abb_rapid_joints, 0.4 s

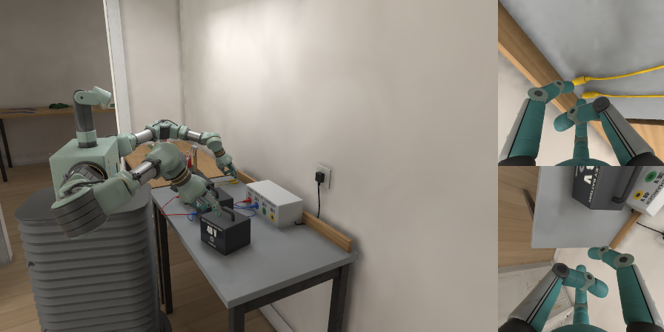R joints 135 76 -113 132 -120 88 -158, 446 -332 215, 56 10 -82, 81 13 57, 31, tips 0 28 102, 18 11 147, -18 11 146. L joints 100 56 -111 81 -119 68 -155, 632 450 47, 43 11 -90, -87 -22 -44, 31, tips 0 -28 102, 18 -10 147, -19 -10 147. Torso joints 260. Base. Camera 355 -1284 685, 20 93 -31, 98 -21 1
T_ROB_R: MoveAbsJ [134.7,75.9,-112.8,131.9,-119.7,88.1,-158.1], vmax, fine, tool0;
T_ROB_R: g_MoveTo 31.0;
T_ROB_R: Set_thumb [0.0,28.3,102.2];
T_ROB_R: Set_index [18.0,10.5,146.7];
T_ROB_R: Set_middle [-18.5,10.7,146.5];
T_ROB_L: MoveAbsJ [100.2,56.1,-111.4,81.0,-119.1,68.2,-154.7], vmax, fine, tool0;
T_ROB_L: g_MoveTo 30.9;
T_ROB_L: Set_thumb [0.0,-28.2,102.4];
T_ROB_L: Set_index [18.3,-10.3,146.7];
T_ROB_L: Set_middle [-18.5,-10.1,146.5];
Set_torso [259.7];
Set_base [0.0,0.0,0.0];

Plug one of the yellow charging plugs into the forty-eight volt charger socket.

T_ROB_R: MoveAbsJ [134.7,76.0,-112.8,132.0,-119.7,88.1,-158.1], vmax, fine, tool0;
T_ROB_R: g_MoveTo 31.2;
T_ROB_R: Set_thumb [0.0,28.2,102.7];
T_ROB_R: Set_index [17.8,11.0,146.3];
T_ROB_R: Set_middle [-18.7,10.8,146.5];
T_ROB_L: MoveAbsJ [98.5,55.4,-111.2,79.7,-119.3,66.8,-153.6], vmax, fine, tool0;
T_ROB_L: g_MoveTo 31.2;
T_ROB_L: Set_thumb [0.0,-28.1,102.4];
T_ROB_L: Set_index [18.7,-10.4,146.1];
T_ROB_L: Set_middle [-18.6,-10.2,146.4];
Set_base [-0.1,0.0,0.0];
